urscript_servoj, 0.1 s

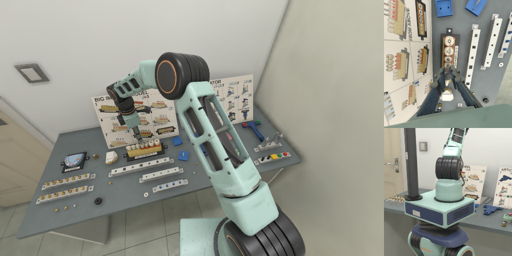R joints -26 53 25 74 -23 58 -67, 490 392 132, -1 0 -100, -85 -52 0, 16. Torso joints 406. Base. Camera -1 132 741, 67 -2 -74, -3 -100 0
servoj([-0.4474, 0.9253, 0.4374, 1.2987, -0.4044, 1.0079, -1.1720])
rq_move(225)
set_torso([0.406])
set_base([0.000, 0.000, 0.0000])

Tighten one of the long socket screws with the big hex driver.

servoj([-0.5062, 0.9130, 0.3368, 1.2891, -0.3138, 0.9984, -0.7813])
rq_move(254)
set_base([0.000, 0.000, 0.0001])
